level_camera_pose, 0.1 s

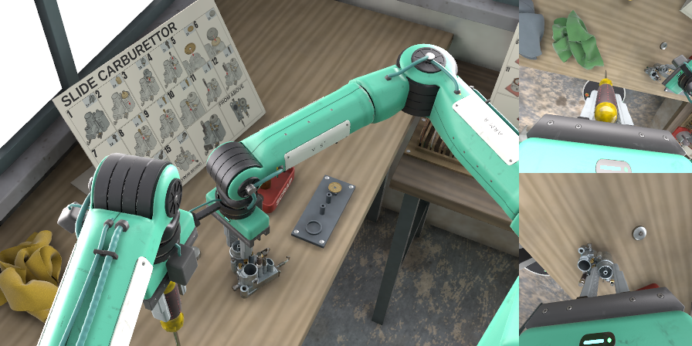R -44 978 664, 0 100 0, -70 0 72, 26. L -119 720 410, 5 100 -2, 41 0 91, 31. Base. Camera 1053, -1 76 65, 100 1 0
R489744416500600500430500572026 L470680352505600498541500591031 B500500500

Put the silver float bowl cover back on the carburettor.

R489744416500600500430500572041 L470680352505600498541500591000
